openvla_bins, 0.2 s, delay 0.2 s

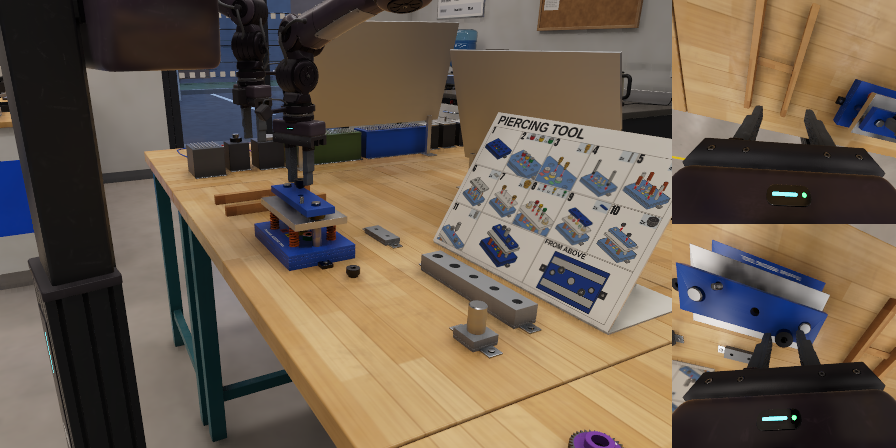R -75 -98 1102, 1 95 33, -76 -21 62, 35. L -200 -219 1284, 1 94 33, 59 26 -76, 60. Base. Camera 403, -1 -94 -33

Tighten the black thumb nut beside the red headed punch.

127 128 128 127 45 99 80 128 128 128 128 128 128 139 128 128 128
